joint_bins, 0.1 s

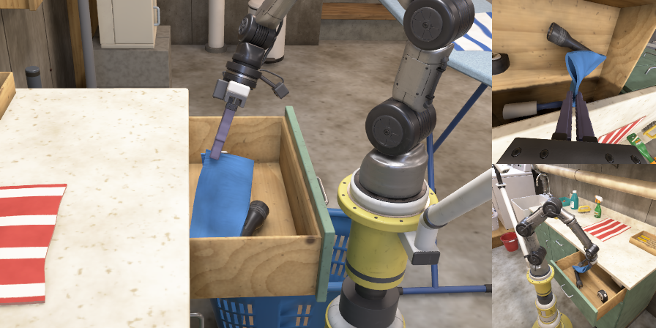R joints 45 -9 53 100 42 46 -74, 299 -137 889, 33 36 -87, 0 92 38, 5. Camera 346 891 1473, -9 -86 -51, -100 8 4

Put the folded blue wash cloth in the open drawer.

133 139 129 119 128 131 123 15
